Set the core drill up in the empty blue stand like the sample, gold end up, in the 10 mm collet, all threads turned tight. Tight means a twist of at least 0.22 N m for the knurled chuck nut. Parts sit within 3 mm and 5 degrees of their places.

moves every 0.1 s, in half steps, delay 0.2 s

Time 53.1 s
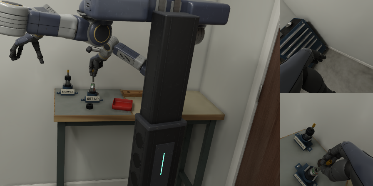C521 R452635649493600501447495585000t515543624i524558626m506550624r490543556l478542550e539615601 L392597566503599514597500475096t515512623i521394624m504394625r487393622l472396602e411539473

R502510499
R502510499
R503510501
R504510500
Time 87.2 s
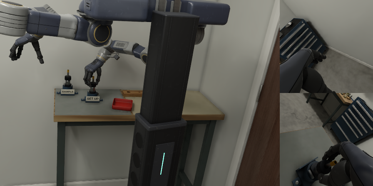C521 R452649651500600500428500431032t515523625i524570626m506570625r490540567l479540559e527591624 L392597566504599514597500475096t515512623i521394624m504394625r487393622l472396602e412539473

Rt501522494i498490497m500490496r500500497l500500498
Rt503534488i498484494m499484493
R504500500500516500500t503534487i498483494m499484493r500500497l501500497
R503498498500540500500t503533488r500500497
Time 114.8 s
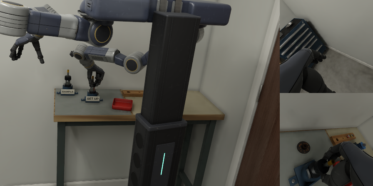C521 R454650649502600500564499577018t511528623i523566625m506555622r490543556l478542551e507597596 L392596566503599514597500475096t515512623i521394624m504394625r487393622l472396602e411539473

Ri498477491m500505503
hold
Rt509515496i499486496m500500499
Rt501502500i500499500m500497499
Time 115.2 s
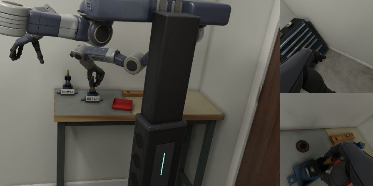C521 R454650648503600499564499577015t514530623i522567625m505553622r490543556l478542551e507597596 L392596565503599514597500475096t515512623i521394624m504394625r487393622l472396602e411539473

Rt500499500i500501500m500499499
Rt501498500i500502500m500501500
Rt502497500i500503500m500503500
Rt503494500i500507500m500512502r500499502l500499501
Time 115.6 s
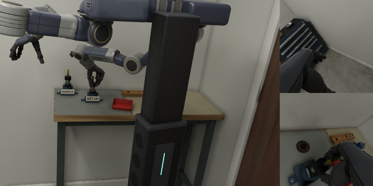C521 R454650649502600499564499577019t512527623i522568626m505553622r490543556l478542551e507597596 L392596566503599514597500475096t515512623i521394624m504394625r487393622l472396602e411539473

Rt503491501i501509500m501522504r500499504l501498503
Rt502493501i501505500m501525504l501498505
Rt501497501i501500500m502517502r500499506
Rm501503501
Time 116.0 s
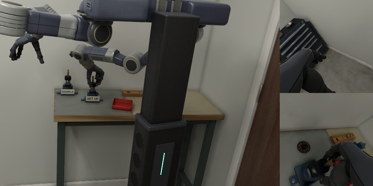C521 R453650649502600500564499577034t514521624i522575626m505565623r490542558l478540552e507597596 L392596566503599514597500475096t515512623i521394624m504394625r487393622l472396602e411539473

Rt500501500m500496500r500499505l500500502
hold
Rl500500502
hold
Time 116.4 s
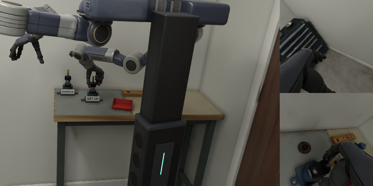C521 R453650650502600500564499577044t515518624i523576626m507578625r490541564l478539557e507597596 L392596566503599514597500475096t515512623i521394624m504394625r487393622l472396602e411539473

Rl501500502
R501498502499490503500
R498496504500470504500
R497496502501448502500
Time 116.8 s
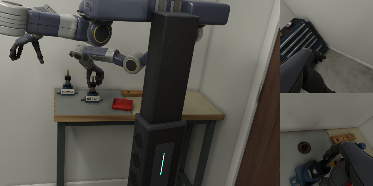C521 R453650650501600500563499578042t515518624i523576626m506575625r490540566l479539559e507597596 L392597566503599514597500475096t515512623i521394624m504394625r487393622l472396602e411539473

R498498501500430500500
R503500501498420501500
R503500498498416501500
R503498498501416502500
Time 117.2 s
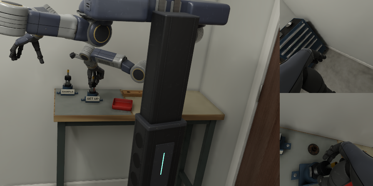C521 R452650651500600500524500597042t515518624i523575626m506575625r490540566l479539559e516606595 L392596566504599514597500475096t515512623i521394624m504394625r487393622l472396602e411539473

R502498499501416502500
R502500499500422500500t500502500i500498500
R502500499500432500500t501512498i500493499m500495499r500500499l500500499
R503498501500450500500t500502500i500498500m500499500r501500500l500499500
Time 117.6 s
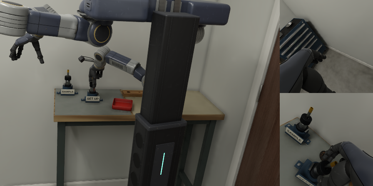C521 R452649650500600500461500592042t515518624i523575626m506575625r490540566l479539559e531616594 L392596566503599514597500475096t515512623i521394624m504394625r487393622l472396602e411539473

R503498501501476502500t501512498i500493499m500494499r500500499l500500499
Rt499498501i500501500m500500501r500500501l500500501
R504500500500500500500
Ri500501500m500497501
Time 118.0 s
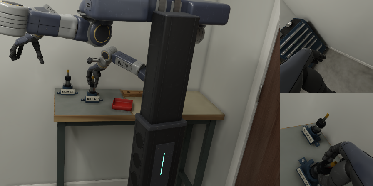C521 R452649650500600500435500576032t516523624i524570625m506571624r490540565l479539559e536617595 L392596566503599514597500475096t515512623i521394624m504394625r487393622l472396602e411539473

R503500501m500495500
Ri500501500m500495500
Ri500501500m500495500
Rm500495500
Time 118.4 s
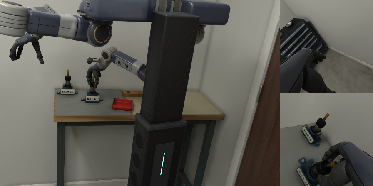C521 R452650651500600500435500576034t515521625i524571625m506568625r490540566l478539560e536617595 L392597566504599514597500475096t515512623i521394624m504394625r487393622l472396602e411539473

Rt501516497i499493499m500494498r500500499l501500499
Rt502527492i499487497m499489495r500500497l501500497
Rt502525493i499490498m499490495
Rt502525493i499491498m500488495r500500497l501500497
Rt502528491i499489497m500486494r500500497l501500497
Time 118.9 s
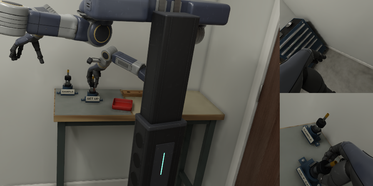C521 R452650651500600500435500576028t515524624i523568625m506566625r490540564l479539558e536617595 L392596566503599514597500475096t515512623i521394624m504394625r487393622l472396602e411539473

Rt502531489i499487496m500485493r500500497
Rr500500497l500500498
Rr500500497l500500498
R502498499500510500500i498488497l500500498
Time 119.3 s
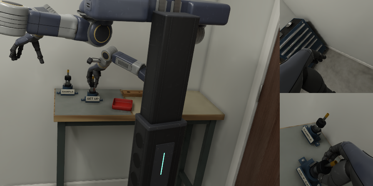C521 R452650651500600500435500576028t515524624i524568625m506566625r490540561l479539555e536617595 L392596566503599514597500475096t515512623i521394624m504394625r487393622l472396602e411539473

R502498499500532500500r500501497l500501498
R502498499500548500500t503532488i498487496m499484493
R502498499500554500500t504532488l500501499
R503498501502554499500t507536485i498485495m499481491r499501499l500501499
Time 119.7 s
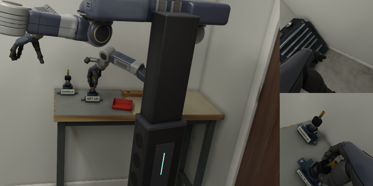C521 R452650650500600500449500586028t513525624i524568625m506567625r490540558l479540552e535617594 L392596566503599514597500475096t515512623i521394624m504394625r487393622l472396602e411539473

R503498501502556499500t511539483i497484495m499478490
R503496501501546502500t514541481i496483494m499477489r500502499l500501499
R502496499501522502500t515540482i496482494m499479490
R500496500500506500500t517540482
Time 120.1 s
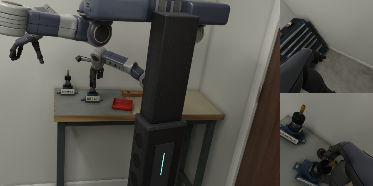C521 R452650650500600500487500599025t507527623i525567624m506566625r490541556l478541551e528614594 L392596566503599514597500475096t515512623i521394624m504394625r487393622l472396602e411539473

hold
hold
R502498499t518540481i497481493
hold
hold
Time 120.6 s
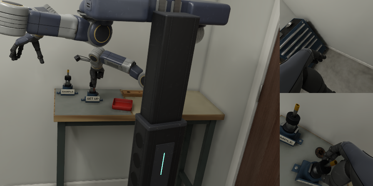C521 R452650651500600500492500600024t507527623i524567625m506565625r490543556l478542551e526613594 L392596566503599514597500475096t515512623i521394624m504394625r487393622l472396602e411539473

Rt519540481i495480493
Rt513527491i497487496m500487495
Rt503507499i499497499m500497499
Rt498499500i502501500m500503501
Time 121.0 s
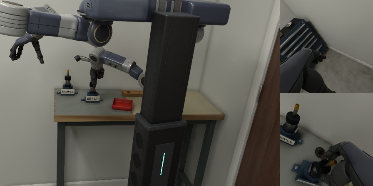C521 R452650651500600501492499600024t509527623i524568625m506565624r490543556l478542551e527614593 L392596566503599514597500475096t515512623i521394624m504394625r487393622l472396602e411539473

Rt498498500i501502500m500504501
Rt500497499i501503500m500505500
Rt502494500i500505500m500506500r500500501l500500501
Rt506493500i499506500m500509500r500500503l500499503
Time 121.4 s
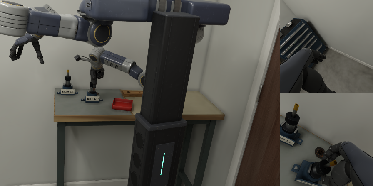C521 R452650651500600500493500600029t507524624i525570625m506567625r490543556l478542551e526613594 L392597566503599514597500475096t515512623i521394624m504394625r487393622l472396602e411539473

Rt507494501i499503500m500506500r500499503l501497504
Rt505498500i499501500r500498506l501498505
Rt502501500r500499504l500499503
Rt501502500r499500504l500500502
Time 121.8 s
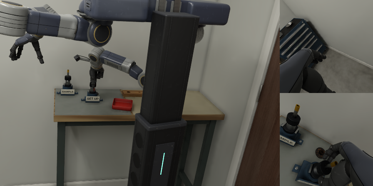C521 R452650651500600500492500600044t513517624i525575625m506575625r490542559l478539554e526613594 L392596566503599514597500475096t515512623i521394624m504394625r487393622l472396602e411539473

Rr500500502l500500502
Ri499500501r500500502
Rr500500502l501500502
Rm501500500
R502494499t500499501i500501500m501501501r500499501l500500502
R502474499r500499501l500500501
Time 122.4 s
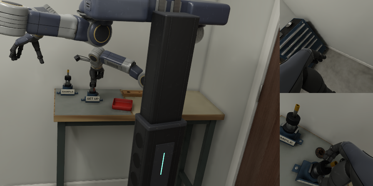C521 R452650651500600500492500600042t515518624i524575626m506575625r490541565l478539558e526613594 L392597566503599514597500475096t515512623i521394624m504394625r487393622l472396602e411539473

R502450499m500501500
R502428499
R509416499503496501500
R527422502510488506500
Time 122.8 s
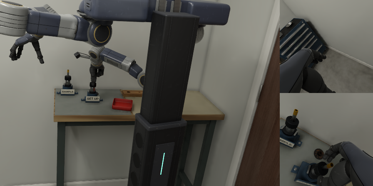C521 R452644651500600500492500600044t515517625i524576626m507576626r490540566l479539560e525613594 L392597566503599514597500475096t515512623i521394624m504394625r487393622l472396602e411539473

R547438505517482509500t500495500i500505500m500505500
R562452507521480508500t500492500i500508500m500508500
R570460507522478510500
R574466507522478510500
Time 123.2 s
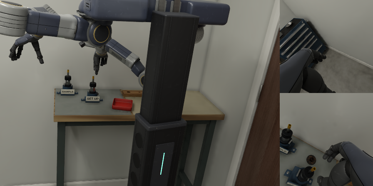C521 R457628651496600508485492598046t515517625i524577626m507577625r490540566l479539560e529614594 L392597566504599514597500475096t515512623i521394624m504394625r487393622l472396602e411539473

R575468509522478510500
R575472509521478508500
R575474509521478508500
R575474509522478510500
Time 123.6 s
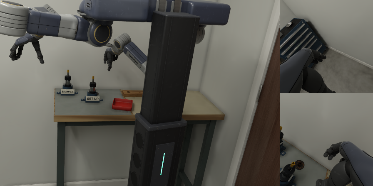C521 R472619654486596523469473591059t514510625i524584626m507584625r490540566l479539560e545622587 L392596566503599514597500475096t515512623i521394624m504394625r487393622l472396602e411539473

R573476510520480509500
R563478509513486506500
R548482506509492504500
R525492503
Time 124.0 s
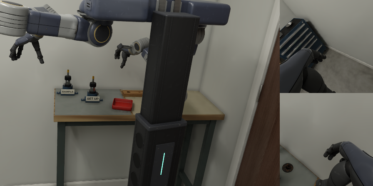C521 R488613656475590535458457580059t515510625i524584626m507584625r490540566l479539560e558625575 L392596566503599514597500475096t515512623i521394624m504394625r487393622l472396602e411539473

hold
hold
hold
hold
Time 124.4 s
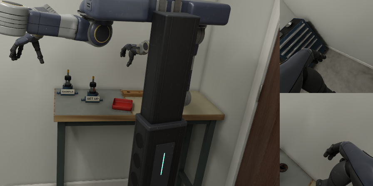C521 R494611657472588538455453576060t515510625i524584626m507584625r490540566l479539560e560626571 L392597566503599514597500475096t515512623i521394624m504394625r487393622l472396602e411539473

hold
hold
hold
hold
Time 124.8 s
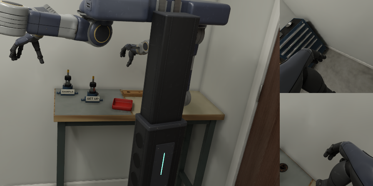C521 R494611657472588538455453576060t515510625i524584626m507584625r490540566l479539560e560626571 L392596566503599514597500475096t515512623i521394624m504394625r487393622l472396602e411539473

hold
hold
hold
hold
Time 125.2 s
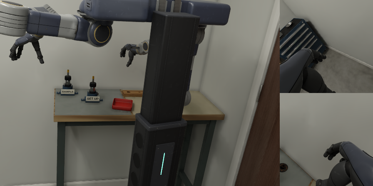C521 R494611657472588538456453576060t515510625i524584626m507584625r490540566l479539560e560626571 L392597566503599514597500475096t515512623i521394624m504394625r487393622l472396602e411539473

done
